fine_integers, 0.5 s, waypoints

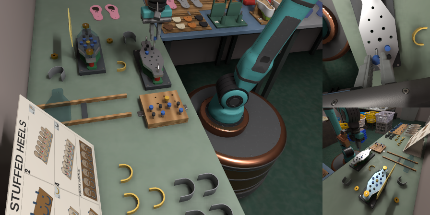R 442 -74 917, 0 1 -100, 100 6 0, 14. Camera 650 865 1512, -19 -67 -72, -98 20 7
44175,-7423,91688,-21439,-22860,-141,1401

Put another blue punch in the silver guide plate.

43995,-8842,89439,-21494,-22919,5,1103
